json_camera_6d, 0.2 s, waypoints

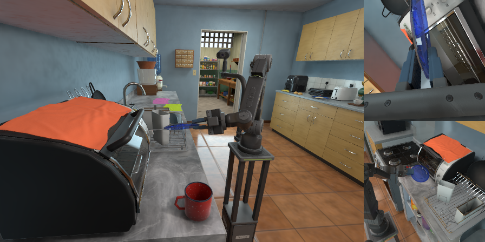R 58 14 686, -94 12 32, 9 99 -12, 15. Camera 1353, 2 -95 -32
{"arm": {"position": [0.058, 0.014, 0.686], "rotation": [0.331, 0.085, 0.940, 0.086, 0.989, -0.119], "gripper": 0.015}}

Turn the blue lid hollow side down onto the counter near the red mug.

{"arm": {"position": [0.060, 0.048, 0.675], "rotation": [0.232, -0.030, 0.972, 0.158, 0.987, -0.007], "gripper": 0.000}}
